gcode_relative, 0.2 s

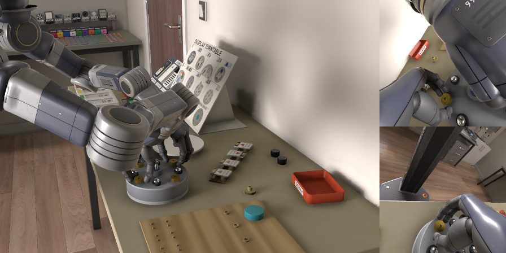R 375 -36 66, 0 0 -100, -89 46 0, 27, tips 15 26 124, 24 67 125, 6 68 125, -10 40 66, -22 39 60. L 475 51 65, 0 0 -100, -84 55 0, 27, tips 15 -26 124, 24 -68 125, 6 -68 125, -10 -41 66, -22 -39 59. Base. Camera 344 -1062 596, 15 92 -36, 99 -17 -2

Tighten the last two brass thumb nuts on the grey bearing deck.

T1 G91 G1 X0.0 Y0.0 Z0.0 A0.0 B0.0 C0.0 S20.9
T1 M100 (thumb) 0.2 3.7 0.0
T1 M100 (index) -0.1 -3.7 0.0
T1 M100 (middle) 0.0 -3.6 0.0
T2 G91 G1 X0.0 Y0.0 Z0.0 A0.0 B0.0 C0.0 S20.5
T2 M100 (thumb) 0.0 -3.5 0.0
T2 M100 (index) 0.0 4.3 0.0
T2 M100 (middle) 0.0 4.3 0.0
